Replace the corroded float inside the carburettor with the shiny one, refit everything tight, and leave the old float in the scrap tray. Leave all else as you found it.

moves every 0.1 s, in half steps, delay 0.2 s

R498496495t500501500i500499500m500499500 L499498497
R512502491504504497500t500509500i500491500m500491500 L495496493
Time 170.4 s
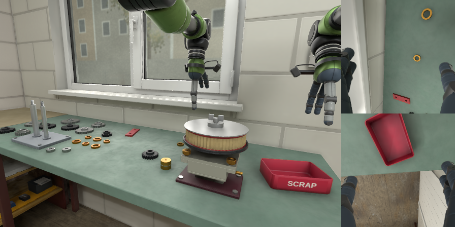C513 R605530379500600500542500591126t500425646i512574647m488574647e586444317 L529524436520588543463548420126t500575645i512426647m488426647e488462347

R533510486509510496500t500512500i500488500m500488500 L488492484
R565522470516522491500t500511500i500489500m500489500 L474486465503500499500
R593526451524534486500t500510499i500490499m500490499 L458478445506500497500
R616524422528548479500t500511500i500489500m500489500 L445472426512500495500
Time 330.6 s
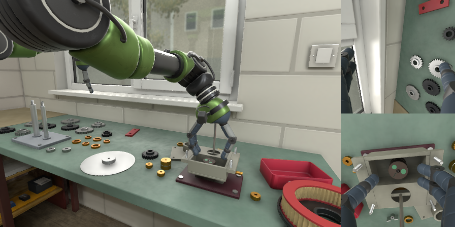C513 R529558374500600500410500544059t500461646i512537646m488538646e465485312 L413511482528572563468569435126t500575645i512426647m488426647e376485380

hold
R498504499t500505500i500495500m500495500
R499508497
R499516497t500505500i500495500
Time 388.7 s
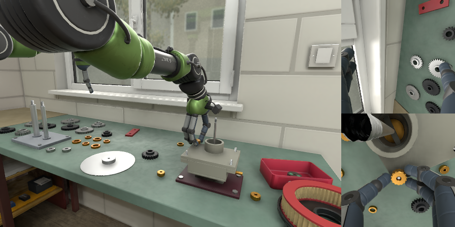C513 R523557398500600500426500433019t500481646i512517647m488517647e466486313 L413511481528572563468569435126t500575645i512426647m488426647e375485380

Rt500518492i500486494m500486494
Rt500529485i500479490m500479490
Rt500531483i500477489m500477489
R499498497500504500500
R498498499500526500500t500529484
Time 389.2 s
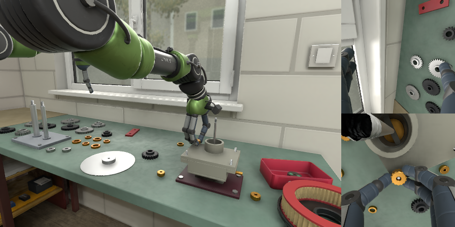C513 R523557398500600500426500433014t500483644i512514646m488514646e466486313 L413511481528572563468569435126t500575645i512426647m488426647e375485380

R497498501498550499500i500477489
R497498501498568499500m500479490
R499498502500576500500
R500498500501580498500
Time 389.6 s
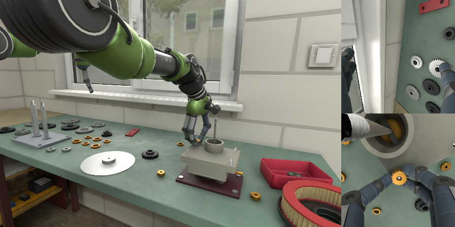C513 R523557398499600500419499442012t500484644i512515646m488513646e467486314 L413511481528572563468569435126t500575645i512426647m488426647e375485380

R500498500501576498500
R500498500501556498500
hold
hold
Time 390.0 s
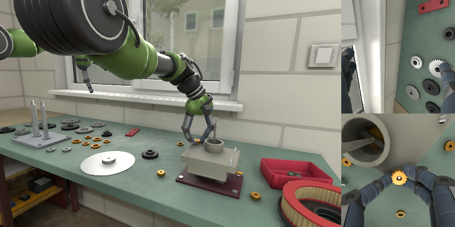C513 R523557398499600500401499486012t500484644i512515646m488513646e470486319 L413511481528572563468569435126t500575645i512426647m488426647e376485380

hold
hold
R498496499t500522490i500482492m500484493
R497494496t500508497i500493498m500494498
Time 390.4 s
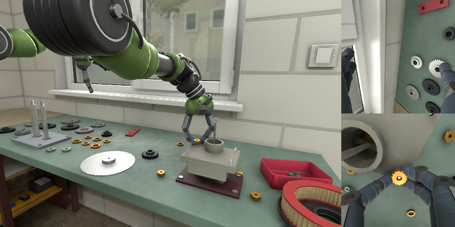C513 R523557398499600500400499494012t500484644i512515646m488513646e470486319 L413511481528572563468569435126t500575645i512426647m488426647e375485380

Rt500499500i500501500m500501500
Rt500498500i500502500m500502500
R500494496t500497500i500503500m500503500
R500492496t500497500i500504500m500504500
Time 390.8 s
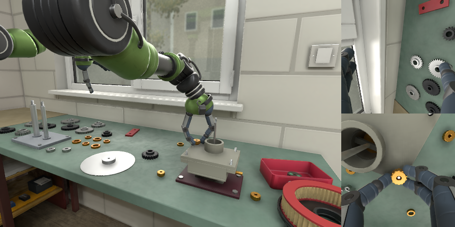C513 R523557398500600500400500494016t500482645i512516647m488514646e470486319 L413511481528572563468569435126t500575645i512426647m488426647e375485380

Rt500493500i500508500m500509500
R499496497t500494501i500506500m500510500
Rt500497501m500507500
Rm500502501
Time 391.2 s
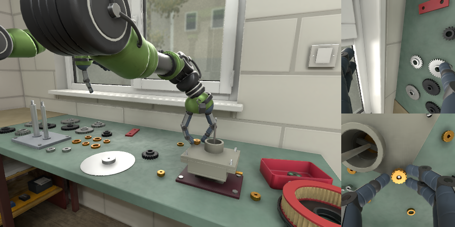C513 R523556397500600500400500494030t500476645i512523647m488522646e470486319 L413511481528572563468569435126t500575645i512426647m488426647e375485380

hold
Rm500499500
R498500499500494500500t500499500
R497500501500482500500
R495500502500464500500
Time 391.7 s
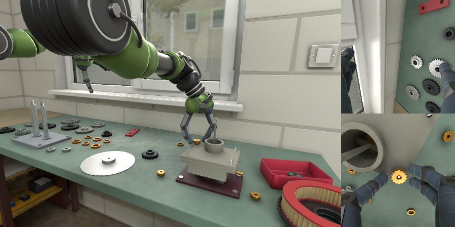C513 R523556397500600500400500494032t500475646i512524647m488524647e470486319 L413511481528572563468569435126t500575645i512426647m488426647e375485380

R493502501500446500500
R490502501500430500500
R489502503501422498500
R491502504503426499500
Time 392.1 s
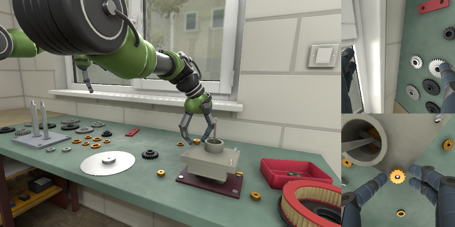C513 R522557398499600499405499468033t500474646i512524647m488524647e469486316 L413511481528572563468569435126t500575645i512426647m488426647e375485380

R494500503503440499500
R492500502503460499500
R487500499500478500500
R492500482
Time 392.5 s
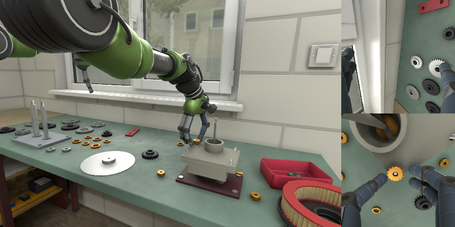C513 R520557399500600500423500436033t500474646i512524647m488524647e467486313 L413511481528572563468569435126t500575645i512426647m488426647e375485380

R506498456
R507498438
R490500435
R482502442t500507499
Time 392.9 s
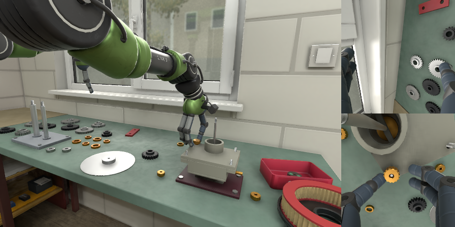C513 R520557396500600500426500433036t500470646i512524647m488524647e465485311 L413512482528572563468569435126t500575645i512426647m488426647e375485380

R491502454t500511498
R512500482t500514497
R532500520
R536500547t500501500
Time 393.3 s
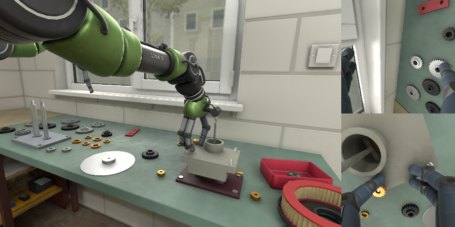C513 R520557387500600500426500433032t500475645i512524647m488524647e460484305 L413511481528572563468569435126t500575645i512426647m488426647e375485380

R525500557t500497501
R498498549
R467498539
R460498510
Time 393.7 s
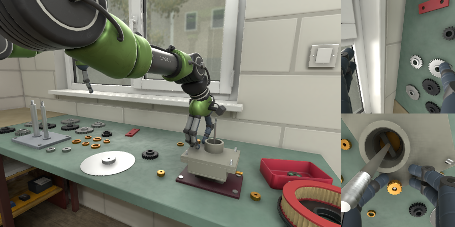C513 R524557394500600499426499433031t500476645i512524647m488524647e464485311 L413512482528572563468569435126t500575645i512426647m488426647e375485380

R481498471
R496498445
R486500438
R483502445t500508499
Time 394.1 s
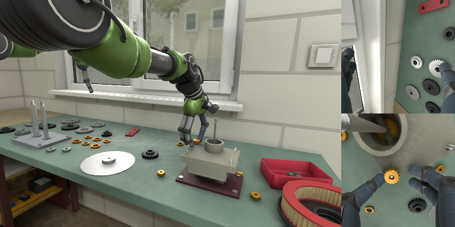C513 R521557394500600500426500433039t500468647i512524647m488524647e464485309 L413511481528572563468569435126t500575645i512426647m488426647e375485380

R493502455t500512498
R512500482t500515498
R532500520t500510498
R536498547t500501500
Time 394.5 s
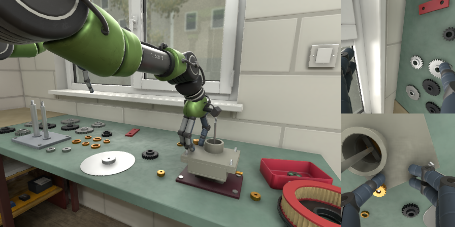C513 R520557387500600500426500433033t500474646i512524647m488524647e461484305 L413511481528572563468569435126t500575645i512426647m488426647e376485380

R525500557t500497500
R508500548
R492500532
R484498516
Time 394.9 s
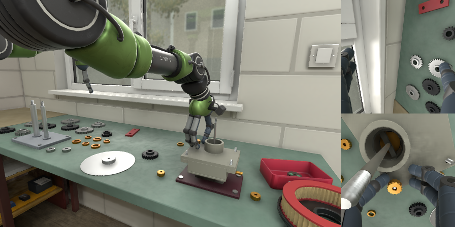C513 R525557395500600499426499433031t500476645i512524647m488524647e465486312 L413512482528572563468569435126t500575645i512426647m488426647e376485380

hold
R494498503
hold
hold
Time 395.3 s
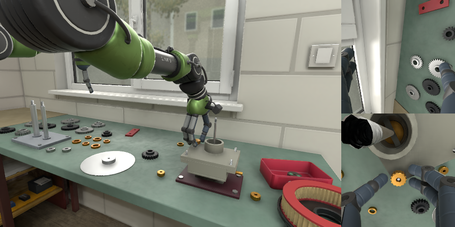C513 R523557397500600499426499433032t500475645i512524647m488524647e466486313 L413511481528572563468569435126t500575645i512426647m488426647e375485380

hold
hold
hold
R499484497t500497500i500502500m500503500
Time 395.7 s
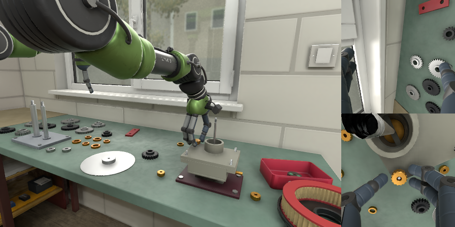C513 R523557398500600499426499433032t500475645i512524647m488524647e466486313 L413512481528572563468569435126t500575645i512426647m488426647e376485380

R497470496
R496452495500502500500i500502500m500502500
R488444493500506500500
R469458485500514500500
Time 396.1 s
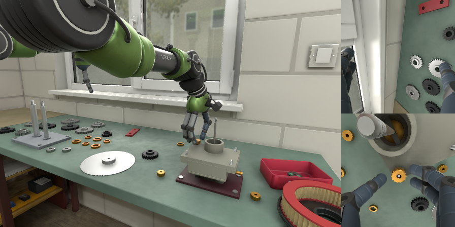C513 R523554398500600500426500433036t500473645i512525647m488526647e466486313 L413511481528572563468569435126t500575645i512426647m488426647e375485380

R444482474500526500500
R415512460500540500500
R396534452500550500500
R391556449500552500500
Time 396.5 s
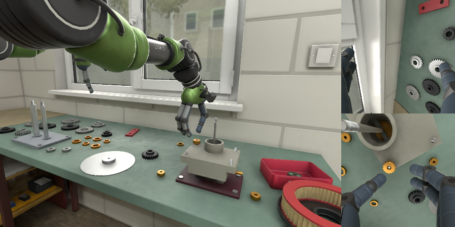C513 R517549395500600500420499440037t500472645i512526647m488526647e465485309 L413511481528572563468569435126t500575645i512426647m488426647e375485380

R398576453500550500500
R420594463503540499500
R444602474503530499500
R468588483502518501500
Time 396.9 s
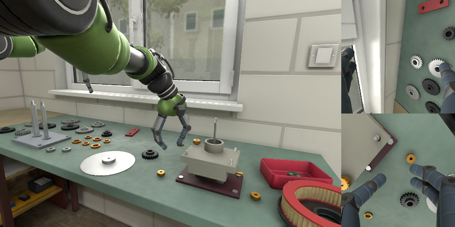C513 R498560386500600500405500468037t500472645i512526647m488526647e467483298 L413511481528572563468569435126t500575645i512426647m488426647e376485380

R484566491
R493538496
hold
hold
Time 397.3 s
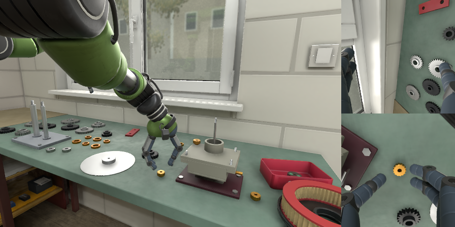C513 R494573384500600500403500475037t500472645i512526647m488526647e469484300 L413511481528572563468569435126t500575645i512426647m488426647e376485380

hold
hold
R500512500t500504500i500495500m500495500
R500526500
R500532500i500495500m500495500
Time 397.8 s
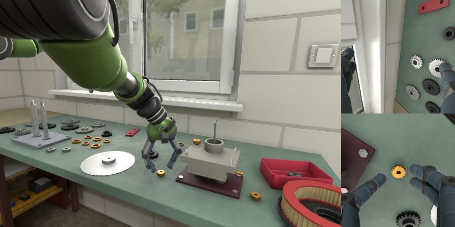C513 R494574384500600500403500475037t500472645i512526647m488526647e469484301 L413511481528572563468569435126t500575645i512426647m488426647e376485380

R500526500t500504500i500495500m500495500
R500516500t500504500i500495500m500495500
Ri500495500m500495500
Rt500504500i500495500m500495500
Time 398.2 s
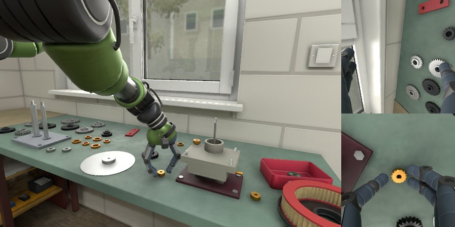C513 R494578385500600500403500475027t500477645i512521647m488521647e469484303 L413511481528572563468569435126t500575645i512426647m488426647e376485380

Rt500504501i500495500m500495500
Ri500495500m500495500
Rt500501500i500499500m500499500
Rt500504498i500496498m500497498
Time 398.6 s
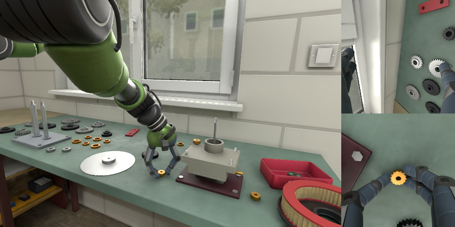C513 R494579385500600500403500475018t500481645i512516647m488516647e469484303 L413511481528572563468569435126t500575645i512426647m488426647e376485380

R499500497t500509496i500493497m500494497
Rt500511496i500492497m500492497
R499498497t500510496i500492497
R498488499i500491497m500492498
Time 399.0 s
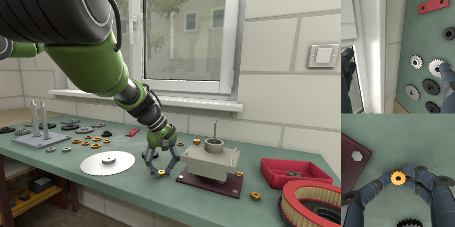C513 R494579385500600500403500475015t500482645i512515647m488515646e469484303 L413511481528572563468569435126t500575645i512426647m488426647e376485380

R498474499
R498446499m500492497
R499422497
R502398496
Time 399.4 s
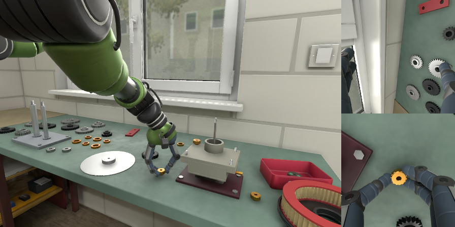C513 R494577385500600500403500475015t500483645i512515647m488514647e469484303 L413511481528572563468569435126t500575645i512426647m488426647e376485380

R506386494498502499500
R519390490498504499500
R535404483500506500500
R557432472500510500500
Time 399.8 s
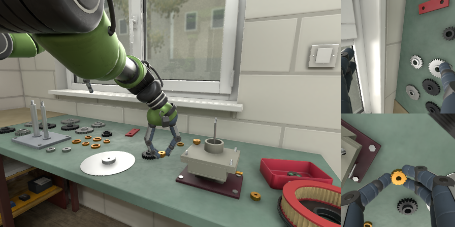C513 R495558384500600500403500476015t500482645i512515647m488514646e468483296 L413511481528572563468569435126t500575645i512426647m488426647e376485380

R573460463500512500500
R579484461500512500500
R572498464500512500500
R550510475
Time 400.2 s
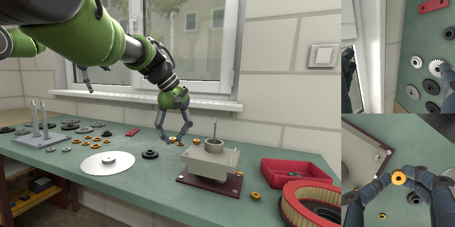C513 R506549379499600500402499482015t500482645i512515647m488514646e463482294 L413511481528572563468569435126t500575645i512426647m488426647e376485380

R529518484
R513516493499502497500
R505508496
hold
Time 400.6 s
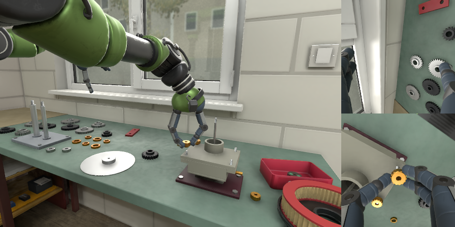C513 R512551376499600500401499485015t500482645i512515647m488514646e460482296 L413511481528572563468569435126t500575645i512426647m488426647e376485380

hold
R496500498
R496502498
R496508498
R498514499
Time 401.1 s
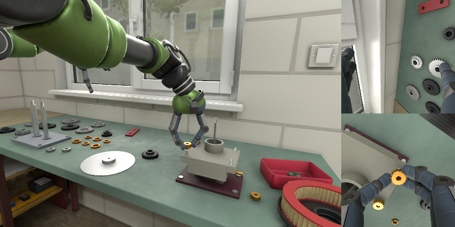C513 R513552376500600500401500486015t500482645i512515647m488514646e460482296 L413511481528572563468569435126t500575645i512426647m488426647e376485380

R498518499
R498520499
hold
hold
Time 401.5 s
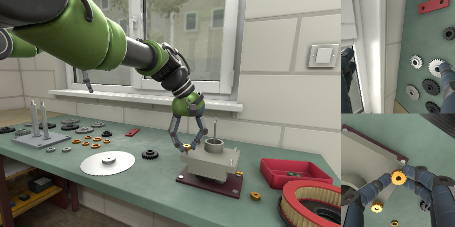C513 R512554376500600500401500486015t500482645i512515647m488514646e460482296 L413511481528572563468569435126t500575645i512426647m488426647e376485380

R499502497
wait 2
Rt500505499i500496499m500497499
R499502497t500501500i500500501m500499500
Rt500499500i500502500m500502500
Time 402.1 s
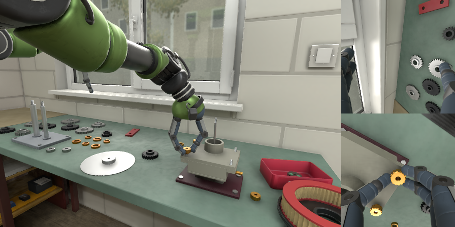C513 R512556376500600500401500486016t500481645i512514647m488514646e460482297 L413511481528572563468569435126t500575645i512426647m488426647e376485380

R497502496t500497500i500503500m500503500
R489502496t500496500i500504500m500504500
R477502492t500494500i500509500m500509500
R473500478t500493500
R470500463
R461502463t500499499
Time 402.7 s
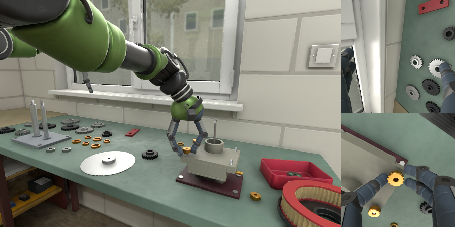C513 R511556376500600500401500486026t500475646i512518647m488518646e461482296 L413511481528572563468569435126t500575645i512426647m488426647e376485380

R452500476
R449500501t500505499
R458498527t500507499
R478498547t500507499
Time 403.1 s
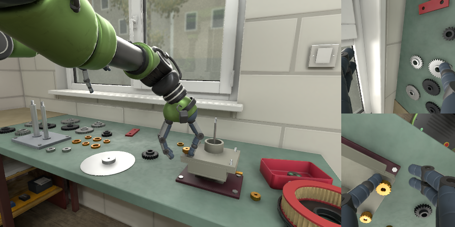C513 R505556371501600500401500486041t500466646i512524647m488524646e461480288 L413511481528572563468569435126t500575645i512426647m488426647e376485380

R499498559t500505500
R524500548
R542502528
R548502497t500495502
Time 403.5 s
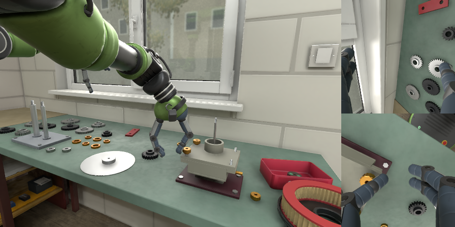C513 R501556377501600500401501486029t500478644i512524647m488524646e465482294 L413511481528572563468569435126t500575645i512426647m488426647e375485380

R542500469t500493502
R524500449t500492502
R499502436t500494501
R473502446
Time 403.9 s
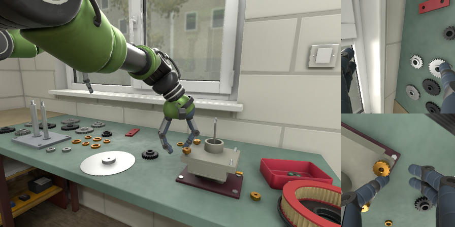C513 R508556379500600501401500485035t500472646i512524647m488524646e461482295 L413512482528572563468569435126t500575645i512426647m488426647e375485380

R456500469t500505499
R452500501t500507499
R458500530t500507499
R478500547t500505499
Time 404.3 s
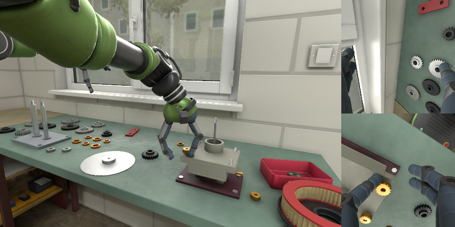C513 R506557371500600500401500486041t500467647i512524647m488524646e460480289 L413511481528572563468569435126t500575645i512426647m488426647e376485380

R501500556t500503499
R526500544
R541500525t500497501
R547500494t500495501
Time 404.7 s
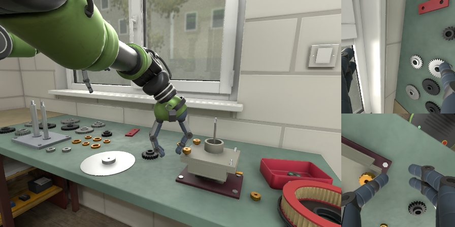C513 R501557376501600500401501486030t500477644i512524647m488524646e465481292 L413511481528572563468569435126t500575645i512426647m488426647e376485380

R542500469t500492502
R524500449t500491502
R501502436t500493501
R474502447t500501500
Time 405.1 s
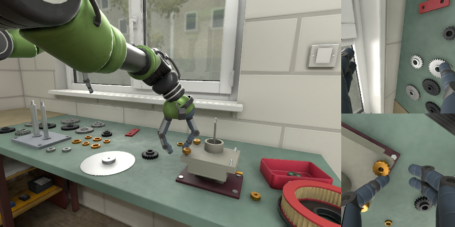C513 R507556380500600501401500485032t500476645i512524647m488524646e463482296 L413512482528572563468569435126t500575645i512426647m488426647e375485380

R457502467t500505500
R452500501t500507499
R457500529t500508499
R478500547t500506499
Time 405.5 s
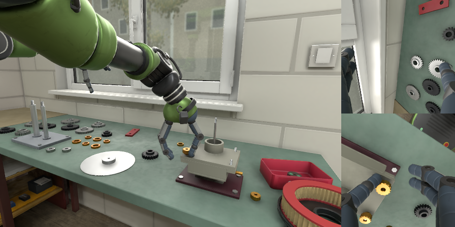C513 R505557370500600500401500486040t500467647i512524647m488524646e461480288 L413511481528572563468569435126t500575645i512426647m488426647e376485380

R500500557t500504499
R527500547
R543500526t500497501
R547500494t500495501
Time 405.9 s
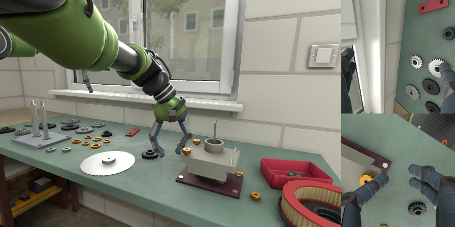C513 R501557377501600500401501486029t500478644i512524647m488524646e465482294 L413511481528572563468569435126t500575645i512426647m488426647e375485380

R542500469t500493502
R524500449t500492502
R501502436
R473500446
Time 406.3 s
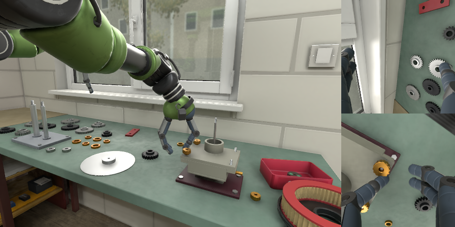C513 R507557380500600501401500485032t500475645i512524647m488524646e463482296 L413512482528572563468569435126t500575645i512426647m488426647e375485380

R456500469t500505499
R450500500t500507499
R457500529t500508498
R479500546t500506499
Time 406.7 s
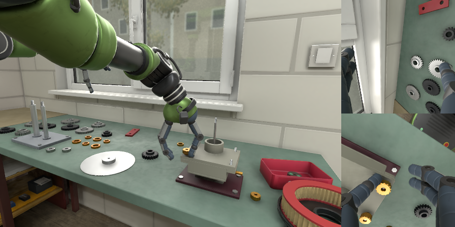C513 R506557371500600500401500486041t500466647i512524647m488524646e460480289 L413511481528572563468569435126t500575645i512426647m488426647e376485380

R501498556t500504499
R526498544
R541500525t500497501
R547500494t500496501
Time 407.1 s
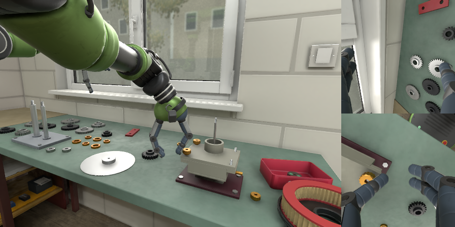C513 R501557377501600500401501486030t500478644i512524647m488524646e465482294 L413511481528572563468569435126t500575645i512426647m488426647e375485380

R545500472t500493502
R542500469t500492502
R539500471t500494501
R527498485t500499500
